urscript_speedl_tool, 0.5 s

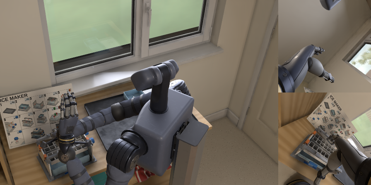R -356 1338 1160, 7 100 5, -55 0 83, 96, tips 15 -36 107, 21 129 107, 4 129 109, -12 125 107, -31 124 85. L -272 944 1067, -36 -47 81, -49 83 26, 96, tips 15 12 123, 21 -106 124, 4 -106 125, -13 -107 122, -28 -104 102. Base. Camera 1532, 2 64 77, 100 -3 0

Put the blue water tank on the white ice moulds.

speedl(in_tool([-0.150, 0.062, -0.006, -0.05, -0.02, -0.30]), a=5) # right
rq_move(0) # right
set_thumb([0.000, 0.016, 0.013]) # right
set_index([-0.001, -0.011, 0.010]) # right
set_middle([0.001, -0.009, 0.007]) # right
set_ring([0.001, -0.011, 0.008]) # right
set_little([0.002, -0.008, 0.009]) # right
speedl(in_tool([0.000, 0.000, 0.000, 0.00, 0.00, 0.00]), a=5) # left
rq_move(0) # left
set_thumb([0.000, 0.000, 0.000]) # left
set_index([0.000, 0.000, 0.000]) # left
set_middle([0.000, 0.000, 0.000]) # left
set_ring([0.000, 0.000, 0.000]) # left
set_little([0.000, 0.000, 0.000]) # left
set_base([0.000, 0.000, 0.000])
